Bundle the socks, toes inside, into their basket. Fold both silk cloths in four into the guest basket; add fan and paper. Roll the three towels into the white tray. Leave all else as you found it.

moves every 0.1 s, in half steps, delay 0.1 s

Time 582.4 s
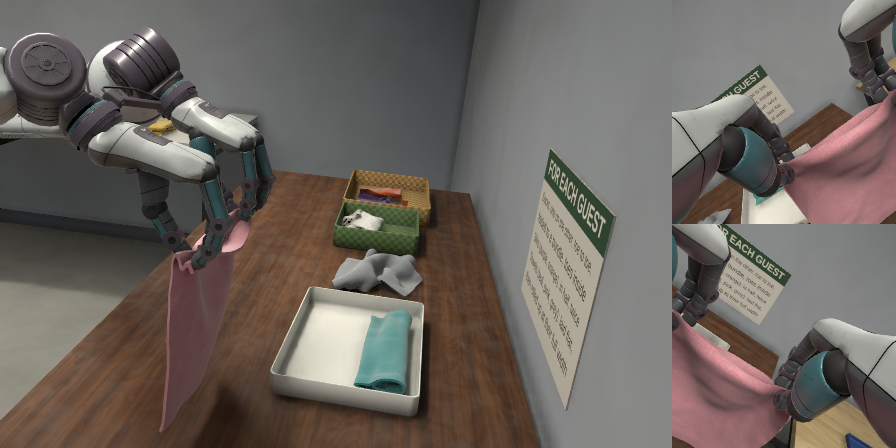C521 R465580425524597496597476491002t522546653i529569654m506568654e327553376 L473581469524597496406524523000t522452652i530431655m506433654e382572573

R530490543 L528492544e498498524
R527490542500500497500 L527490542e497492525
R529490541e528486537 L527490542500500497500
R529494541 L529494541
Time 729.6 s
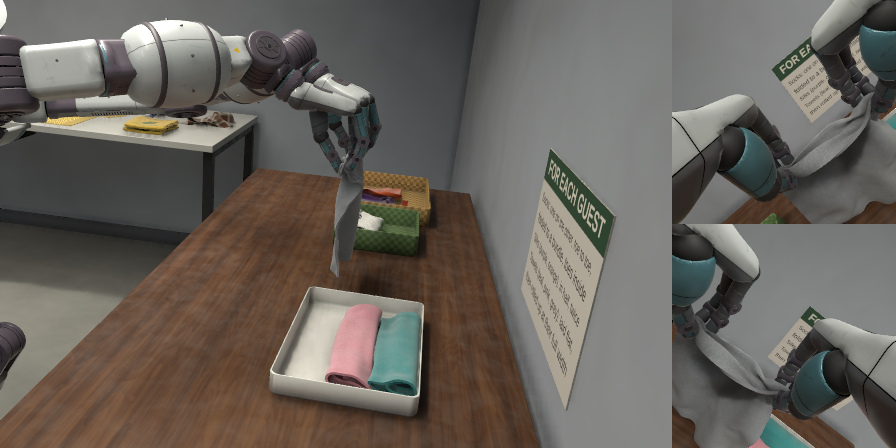C521 R513578544530595495595470500003t521543655i530567655m505565656e376545482 L521579582529595494411530534006t522461654i529433655m506435655e407574673

R491498446e480502465 L490496444
R491496446e479498466 L490496447500500497500
R490494447e477496467 L489494446
R491498442 L490498444
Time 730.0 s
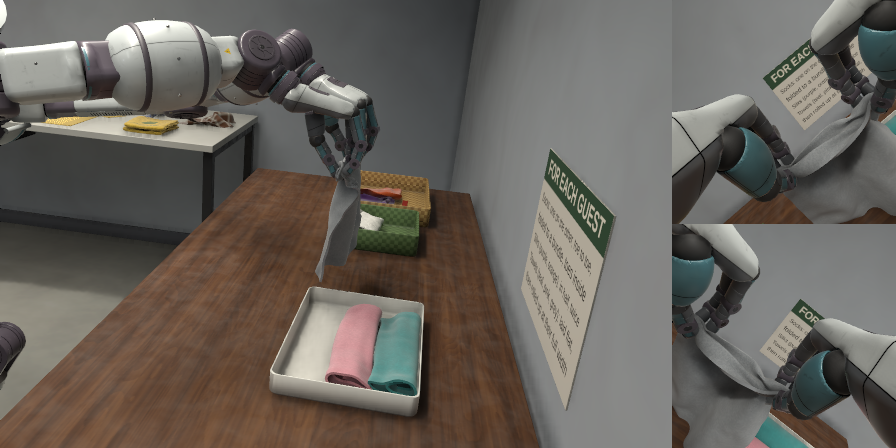C521 R511577534530595495595470500003t521543655i530567655m505565656e373545477 L519579572530595494411530534006t522461654i529433655m506435655e408573667

R491500439499500498500 L491500439e505492461
R493502438 L493500438e506488458
R490502437 L490500437e506492455
R488502439 L489500440e504496456
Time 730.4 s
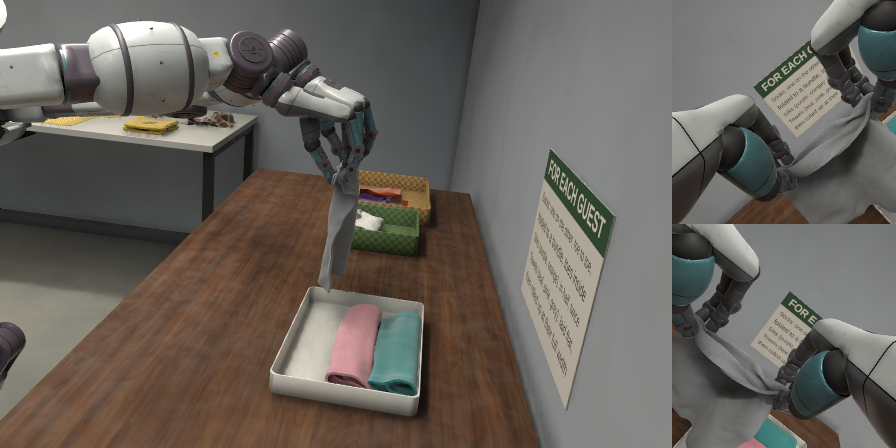C521 R509577522531595494595469500003t521543655i530567655m505565656e368546470 L517578560530595494411530534006t522461654i529433655m506435655e410571659

R489498440 L489500440e503492458
R489500440 L489500440
R491500439 L489502440500500497500
R490502437 L490502437
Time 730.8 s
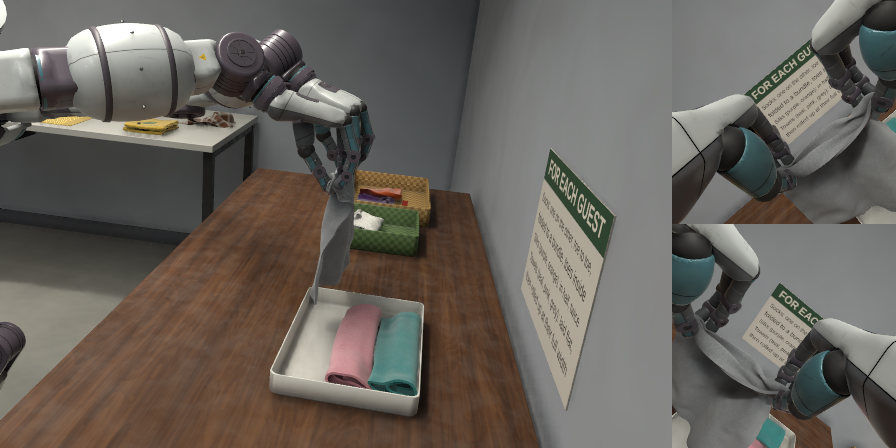C521 R507577510531595494595469500003t521543655i530567655m505565656e363547463 L515578548530595494411530534006t522461654i529433655m506435655e411570650

R490502437e475506471 L491502439
R491500439e474504472 L490500437
R491498439500500497500e477506473 L488500439
R488500439e475510471 L489498440
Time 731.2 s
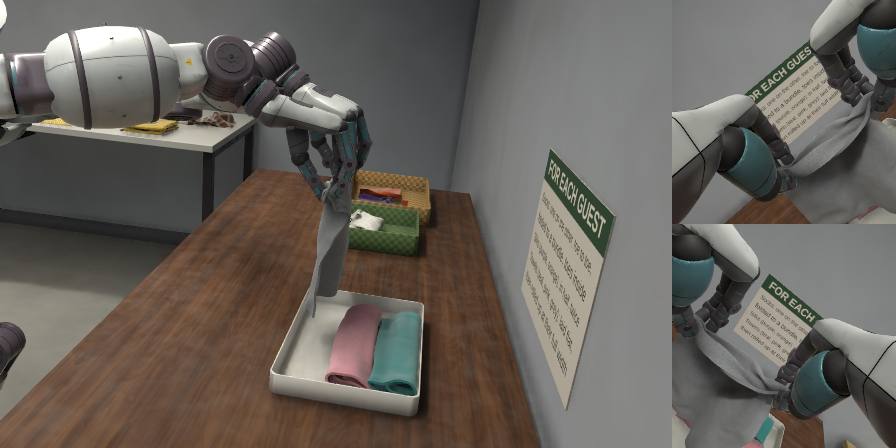C521 R505577496531595495595469500003t521543655i530567655m505565656e357550456 L513579533531595495411531534006t522460654i529433655m506435655e411569637

R488502439e478508474 L489502440499500498500
R491502439 L490500437
R492502443 L491502442
R494514462 L494514462
